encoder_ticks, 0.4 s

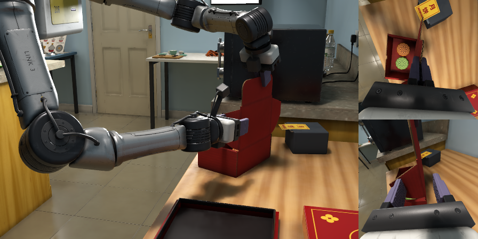R joints 18 24 -45 90 -69 16 -81, 526 -28 160, 56 82 -9, 83 -56 0, 59. L joints 72 15 -83 77 49 -100 -65, 619 95 258, 25 37 -90, 82 -57 0, 2. Torso joints 565. Base. Camera 454 -1043 453, -7 96 -27, 100 7 0
2256,2323,1540,3076,1258,2229,1121,59,2870,2220,1100,2924,2609,914,1307,2,565,0,0,2048

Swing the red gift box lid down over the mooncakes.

2306,2255,1530,2992,1250,2239,1109,23,2869,2220,1101,2922,2608,913,1314,0,565,0,0,2048
